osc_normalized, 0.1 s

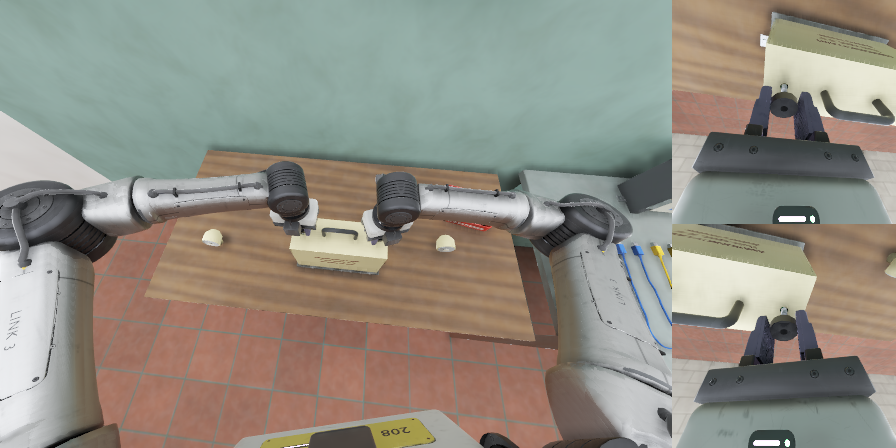R 408 -139 218, 0 0 -100, 13 -99 0, 30. L 453 56 218, 0 0 -100, -22 -97 0, 30. Base. Head -7 66. Camera 219 -7 738, 41 -5 -91, -11 -99 0

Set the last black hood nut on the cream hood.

[0.000, 0.000, -0.046, 0.000, 0.000, 0.000, 1.00, 0.000, 0.000, -0.045, 0.000, 0.000, 0.000, 1.00, 0.000, 0.000, 0.000, 0.000, 0.000]
